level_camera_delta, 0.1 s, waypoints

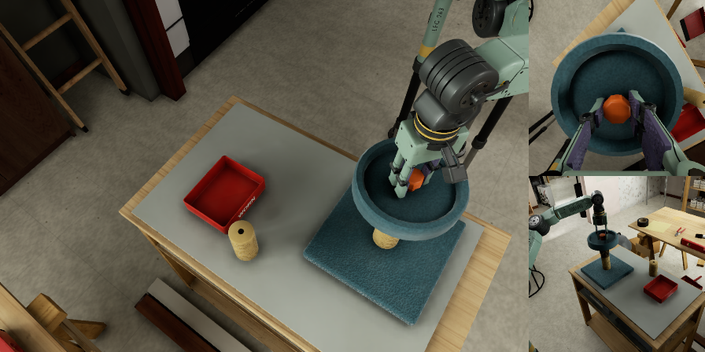R 213 618 368, 0 100 0, -97 0 -25, 37. Camera 922, -7 85 53, 100 8 0

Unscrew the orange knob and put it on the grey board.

R500498500500446500463
